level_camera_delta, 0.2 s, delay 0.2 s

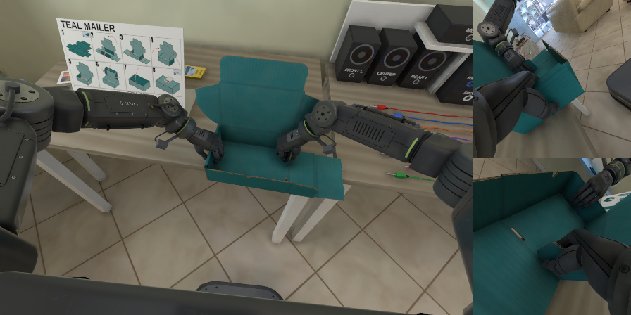R 162 581 395, 14 99 0, -99 14 6, 0, tips 15 33 104, 18 44 105, 3 42 103, -10 39 101, -21 41 91. L -77 570 382, 12 99 -9, -97 13 19, 3, tips 13 -34 102, 18 -50 105, 4 -50 104, -10 -51 101, -22 -60 92. Base. Head 5 55. Camera 1397, 0 82 57, 100 0 0

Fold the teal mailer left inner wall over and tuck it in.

R501509498497501500500t500521491i499489495m500498499r501499500l498500500 L502518500499499495497t501488496i500512495m499504498r500502499l500499500 B500500500
